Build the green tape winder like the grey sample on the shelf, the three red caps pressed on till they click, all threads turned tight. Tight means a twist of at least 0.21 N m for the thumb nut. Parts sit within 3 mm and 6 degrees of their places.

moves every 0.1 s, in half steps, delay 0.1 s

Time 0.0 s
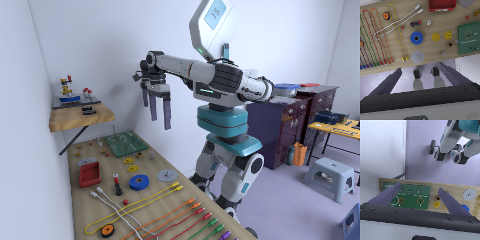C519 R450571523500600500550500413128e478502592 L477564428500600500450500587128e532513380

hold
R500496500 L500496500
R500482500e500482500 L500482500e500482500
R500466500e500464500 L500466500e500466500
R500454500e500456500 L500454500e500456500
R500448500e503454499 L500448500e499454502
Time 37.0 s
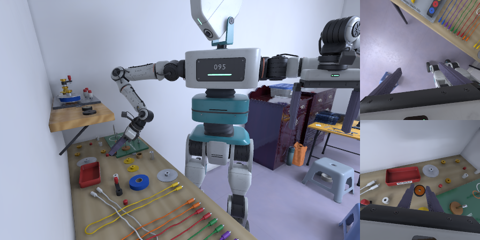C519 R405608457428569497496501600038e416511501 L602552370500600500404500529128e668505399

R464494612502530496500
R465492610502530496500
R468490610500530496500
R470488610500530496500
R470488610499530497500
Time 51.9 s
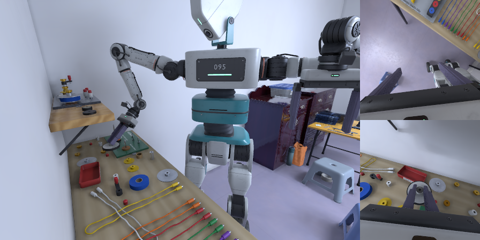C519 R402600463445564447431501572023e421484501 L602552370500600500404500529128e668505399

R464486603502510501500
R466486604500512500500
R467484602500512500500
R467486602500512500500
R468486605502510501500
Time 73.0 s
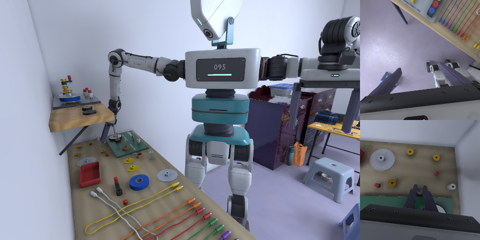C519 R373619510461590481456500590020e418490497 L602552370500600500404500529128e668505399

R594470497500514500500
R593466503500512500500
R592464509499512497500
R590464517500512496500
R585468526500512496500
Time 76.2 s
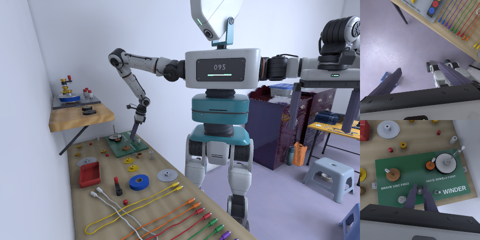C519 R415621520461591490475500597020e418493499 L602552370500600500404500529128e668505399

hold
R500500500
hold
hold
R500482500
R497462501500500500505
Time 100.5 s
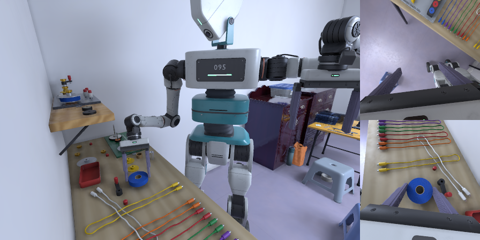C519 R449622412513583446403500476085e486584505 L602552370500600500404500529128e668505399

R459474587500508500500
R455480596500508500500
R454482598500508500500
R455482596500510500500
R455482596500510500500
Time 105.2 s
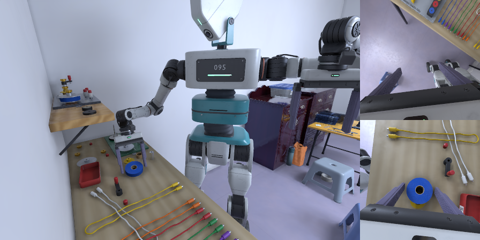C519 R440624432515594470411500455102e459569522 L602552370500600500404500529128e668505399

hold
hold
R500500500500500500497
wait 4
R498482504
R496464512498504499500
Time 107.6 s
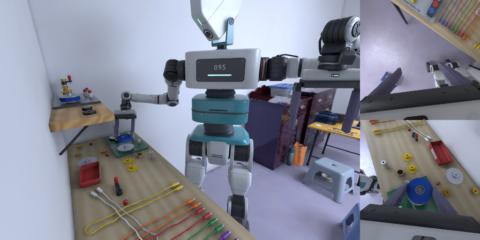C519 R412609490500583444400500501082e486560541 L602552370500600500404500529128e668505399

R500538500
R500520500
hold
R500500500
hold
hold
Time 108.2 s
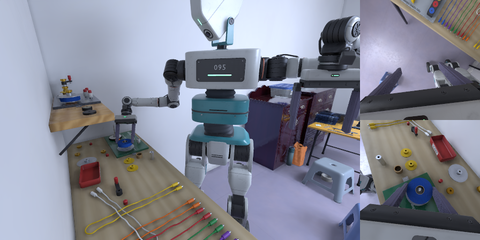C519 R412616490499583444400500501082e487563539 L602552370500600500404500529128e668505399

R502504501
R502508501
R500512500
R500512500
hold
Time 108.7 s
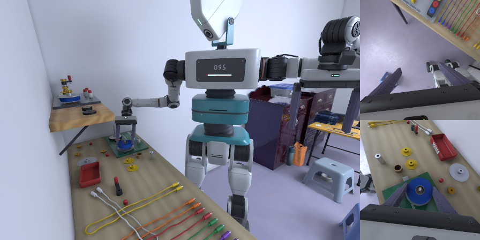C519 R412618490499583444400500501082e488563538 L602552370500600500404500529128e668505399

hold
hold
R501508498
R501514498500500500514
R500510500
hold
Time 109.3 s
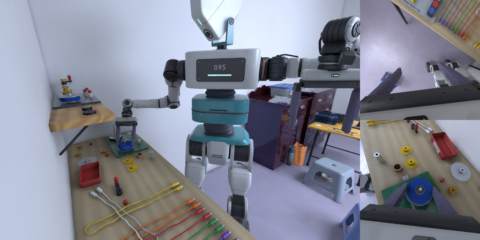C519 R413620490499583444400500501082e488564538 L602552370500600500404500529128e668505399

hold
hold
hold
R498482499
R493466496500500500460
R474462484498502499460
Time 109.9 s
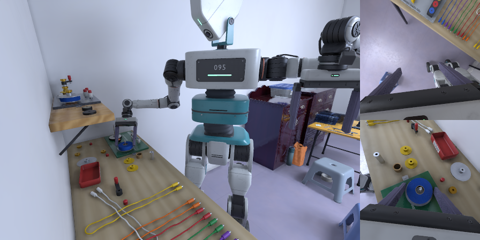C519 R412619490499583444400500502096e488563538 L602552370500600500404500529128e668505399

R454468472494506499460
R433488460488512501500
R417508452483518502460
R408516448483522502467
R406516447487522502500
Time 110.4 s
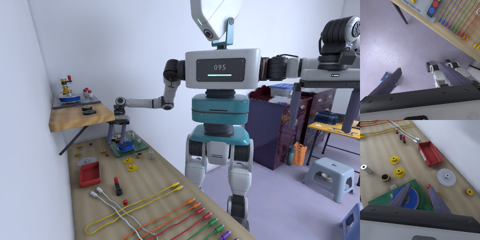C519 R396614480493577436401500512045e473567532 L602552370500600500404500529128e668505399

R408514448495518502500
R410510449499514502500
R418510453501510503500
R433514460502508501500
R455518474502506501500
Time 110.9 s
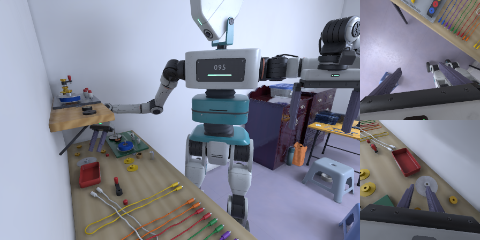C519 R372618466484574435403500525040e456568520 L602552370500600500404500529128e668505399

R473518486
R489512494
hold
hold
hold
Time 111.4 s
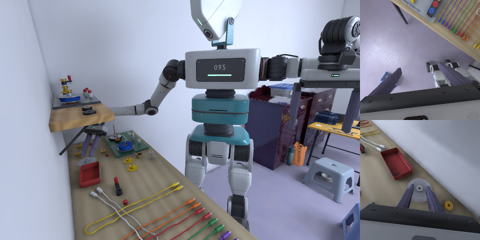C519 R367620463482574435404500527040e453568518 L602552370500600500404500529128e668505399

R497510489
R494520481
R495522484
R497520492
R499512497500502500500
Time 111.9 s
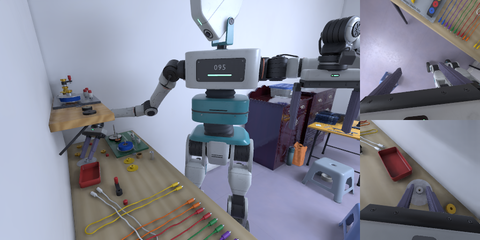C519 R366624460482574436404500527040e452568515 L602552370500600500404500529128e668505399

hold
hold
R500500500500500500475
hold
hold
hold
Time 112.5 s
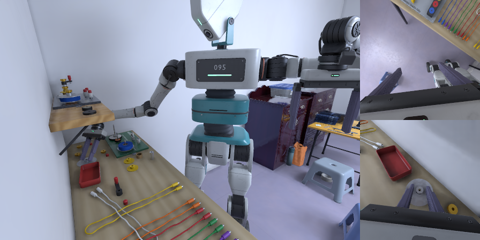C519 R366625460482574436404500527032e452569515 L602552370500600500404500529128e668505399

hold
hold
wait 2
R504484502
R508470506500498500500
R527468521500494500500
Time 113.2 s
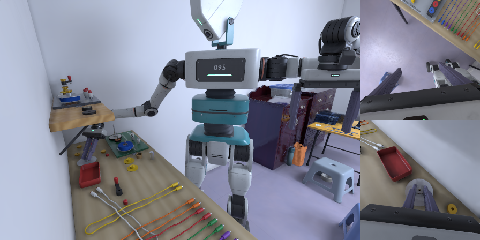C519 R367622461482574436404500527023e453568516 L602552370500600500404500529128e668505399

R550472535498490499500
R572476544497488501500
R583476548498486499500
R585472549498484499500
R584464546498484499500
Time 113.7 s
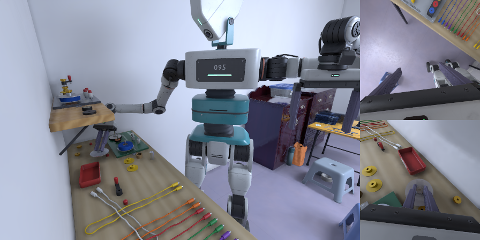C519 R383616471488574434402500518023e464569525 L602552370500600500404500529128e668505399

R584458546498486499500
R580454546500488500500
R573454547501488498500
R566460546501488498500
R556478540498490499500
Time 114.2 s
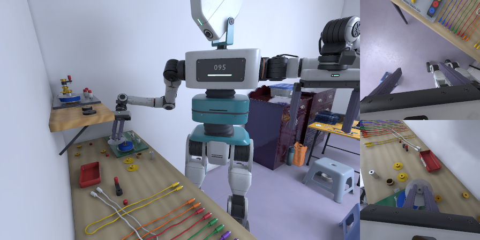C519 R405604484496574433400500506023e481565536 L602552370500600500404500529128e668505399

R540496532498492499500
R522514518
R509524509
R504518502
hold
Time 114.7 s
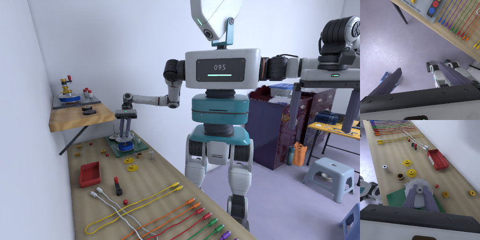C519 R413606490499574433400500501023e488563538 L602552370500600500404500529128e668505399

hold
hold
R500504500
R500508500
R500512500
R500512500
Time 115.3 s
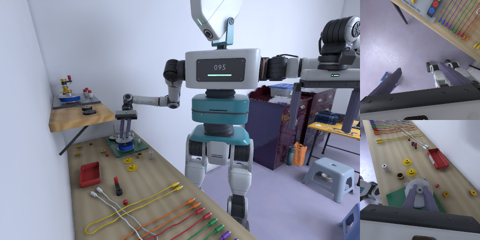C519 R413607490499574433400500502023e488564538 L602552370500600500404500529128e668505399

hold
hold
hold
R500508500
R500514500
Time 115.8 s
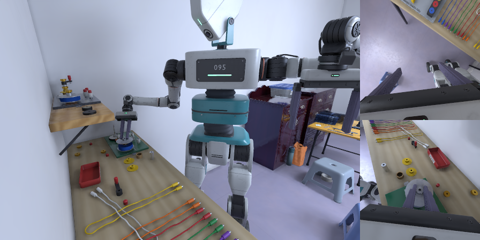C519 R413609490499574433400500502023e488564538 L602552370500600500404500529128e668505399

R500516500
R500514500
R500510500
hold
hold
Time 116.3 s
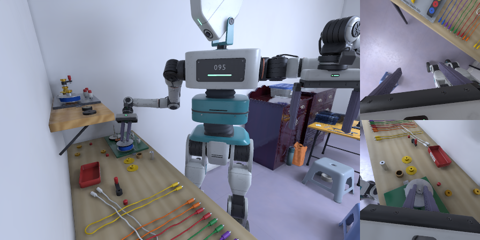C519 R413612490499574433400500502023e488565537 L602552370500600500404500529128e668505399

hold
R500508500
R500518500500500500512
R500514500
hold
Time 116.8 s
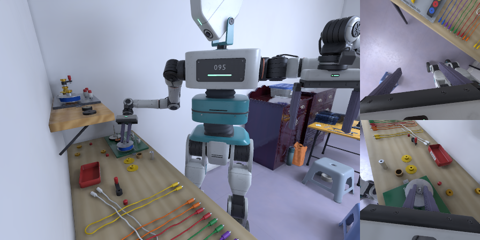C519 R413615490499574433400500502023e488565536 L602552370500600500404500529128e668505399

hold
hold
hold
R499484497
R496470491503500499500
R488474476
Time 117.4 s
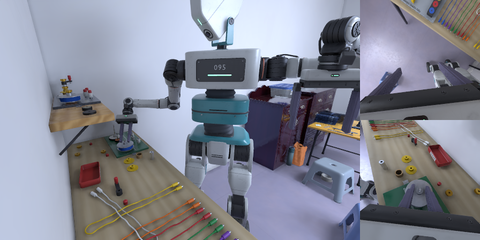C519 R412611489499575433400500502035e488565537 L602552370500600500404500529128e668505399

R476486458503500499510
R458508442504500500500
R443526436506498501500
R430536452509498500500
R423536476511500501500
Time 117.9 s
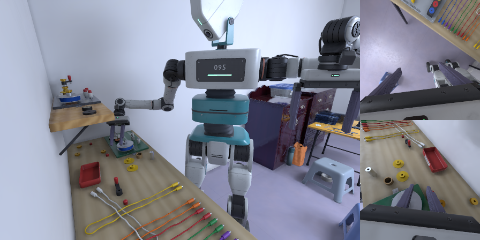C519 R400615476500578437400501500045e473566532 L602552370500600500404500529128e668505399

R419528505511502501500
R423518532509500500500
R436508550506500501500
R454504555505502503500
R472508544505502503500
